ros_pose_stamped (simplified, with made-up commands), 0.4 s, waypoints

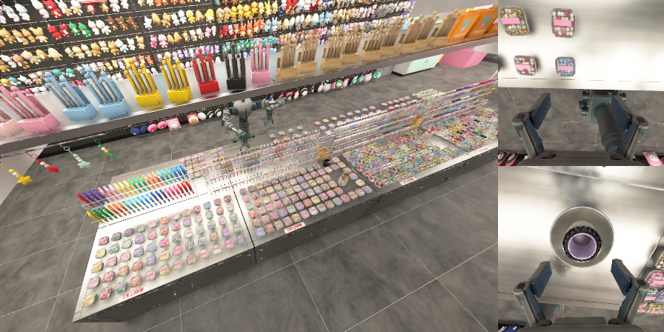R 697 -201 140, -1 1 -100, 19 -98 -1, 96. L 449 227 230, 0 -1 -100, 0 -100 1, 96. Base. Camera 2189 -589 1488, -66 18 -73, 33 94 -6
right_pose: {position: {x: 0.6974, y: -0.2007, z: 0.1400}, orientation: {x: -0.996, y: -0.094, z: 0.006, w: 0.006}}
right_gripper: {position: 0.0960}
left_pose: {position: {x: 0.4488, y: 0.2272, z: 0.2299}, orientation: {x: 1.000, y: 0.000, z: 0.001, w: 0.003}}
left_gripper: {position: 0.0960}
base: {forward: 0.0000, left: 0.0000, turn_left: 0.000}

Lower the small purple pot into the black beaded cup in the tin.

right_pose: {position: {x: 0.6475, y: -0.2007, z: 0.1933}, orientation: {x: -0.996, y: -0.094, z: 0.005, w: 0.002}}
left_pose: {position: {x: 0.4483, y: 0.2269, z: 0.2304}, orientation: {x: 1.000, y: 0.000, z: 0.002, w: 0.002}}
base: {forward: 0.0001, left: 0.0001, turn_left: 0.000}
